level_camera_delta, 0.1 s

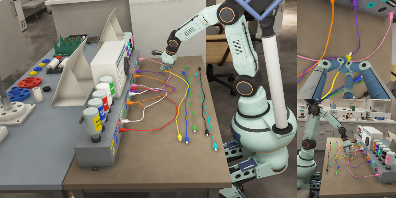R 34 687 1666, -27 84 47, 59 -25 77, 6, tips 0 -6 145, -11 -6 127, -6 12 148. Base. Camera 767, -4 47 88, 100 9 0

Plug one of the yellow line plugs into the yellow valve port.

R480500448497485501494t500512493i501500501m510485493 B500500500
